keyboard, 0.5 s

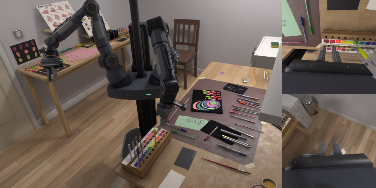R -567 474 1042, -3 80 -60, -100 0 5, 24. L 55 675 823, -14 98 11, -59 0 -80, 20. Base. Camera 820, -5 51 86, 100 10 0

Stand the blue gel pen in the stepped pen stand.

L> d78 f46 w39 i12 j16
